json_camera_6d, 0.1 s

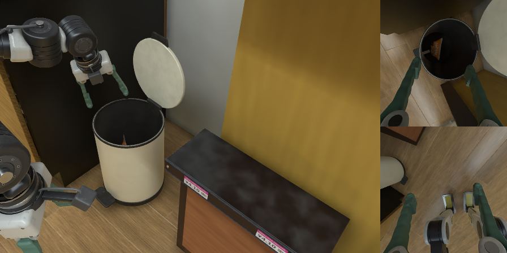R -228 192 575, 3 64 77, 7 76 -64, 124. L -253 -94 1011, 6 49 87, 93 -34 12, 97. Camera 1142, 6 -72 -69
{"right": {"position": [-0.228, 0.192, 0.575], "rotation": [0.997, -0.074, 0.023, 0.072, 0.763, -0.642], "gripper": 0.124}, "left": {"position": [-0.253, -0.094, 1.011], "rotation": [-0.356, -0.804, 0.477, 0.933, -0.339, 0.123], "gripper": 0.097}}

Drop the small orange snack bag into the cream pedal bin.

{"right": {"position": [-0.228, 0.192, 0.575], "rotation": [0.997, -0.075, 0.023, 0.072, 0.763, -0.642], "gripper": 0.124}, "left": {"position": [-0.261, -0.102, 0.984], "rotation": [-0.355, -0.802, 0.481, 0.933, -0.335, 0.129], "gripper": 0.100}}
